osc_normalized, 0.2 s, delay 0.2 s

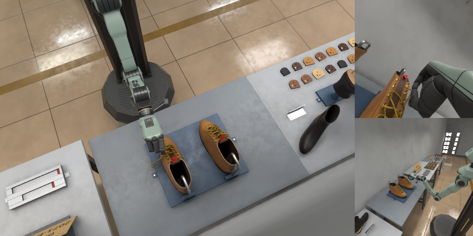R 779 90 177, 70 5 -71, 71 2 70, 0, tips 22 48 129, 25 64 131, 8 54 76, -14 51 68. Camera 1082 100 1236, -38 8 -92, 23 97 -2

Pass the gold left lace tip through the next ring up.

[0.011, 0.029, -0.033, 0.000, 0.000, 0.000, 1.00, 0.000, 0.000, 0.000, 0.000, 0.000, 0.000, 0.000, 0.000, 0.000, 0.000, 0.000, 0.000]
